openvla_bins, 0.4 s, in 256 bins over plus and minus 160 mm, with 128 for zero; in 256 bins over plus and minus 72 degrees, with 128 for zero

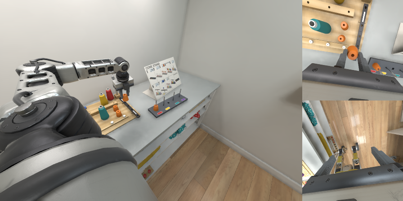R 352 117 111, 0 79 62, 65 47 -60, 110. L -170 -35 653, -11 69 72, 79 -38 48, 32. Base. Head 49 38. Camera 552, 0 -79 -62

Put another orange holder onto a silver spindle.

128 128 128 128 128 128 255 203 128 132 127 129 129 52 128 128 128 128 128
